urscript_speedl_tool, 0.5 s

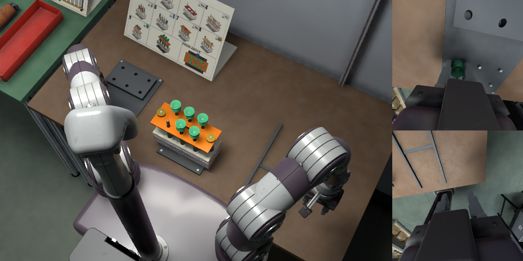R 295 1328 450, -1 100 -1, 86 0 -51, 46. L -412 1538 947, 0 100 0, 86 0 -52, 30. Base. Camera 1573, -3 89 46, 100 3 0

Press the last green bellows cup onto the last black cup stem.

speedl(in_tool([0.000, -0.001, 0.000, 0.00, 0.00, 0.00]), a=5) # right
rq_move(130) # right
speedl(in_tool([-0.003, 0.071, -0.102, 0.00, 0.00, 0.00]), a=5) # left
rq_move(254) # left
set_base([0.000, 0.000, 0.000])
